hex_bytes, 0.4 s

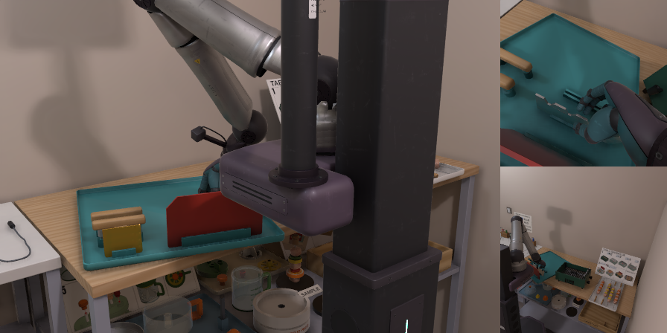R -106 461 1201, -23 95 -21, -35 11 93, 19, tips 15 29 124, 23 63 125, 6 63 125, -10 40 65, -21 39 59. Base. Camera 520, 0 29 96, 100 1 0

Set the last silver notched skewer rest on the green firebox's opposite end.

72C7F07D4800800800C9D8008008008008008008008008008007FF7F4800800800800800800
